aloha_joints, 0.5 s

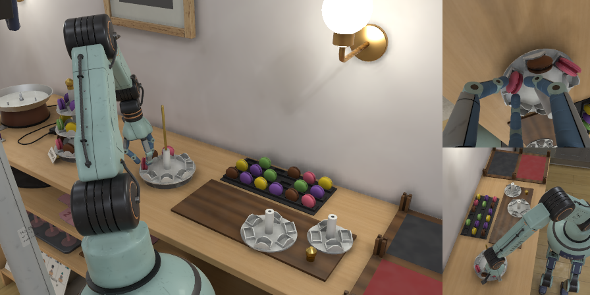R joints 49 30 101 -2 44 92, 290 -406 918, -10 -9 -99, -76 -64 14, 31, tips 0 -24 147, 20 12 147, -21 11 146. Torso joints 263. Base. Camera -681 469 1656, 53 -70 -48, -80 -59 -1
[0.858, 0.523, 1.754, -0.034, 0.766, 1.613, 0.22, 0.000, -0.024, 0.147, 0.020, 0.012, 0.147, -0.021, 0.011, 0.146, 0.263, 0.000, 0.000, 0.000]

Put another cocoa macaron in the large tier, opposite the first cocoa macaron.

[0.873, 0.461, 1.796, -0.022, 0.781, 1.552, 0.22, 0.000, -0.023, 0.147, 0.020, 0.012, 0.147, -0.020, 0.011, 0.146, 0.263, 0.000, 0.000, 0.000]
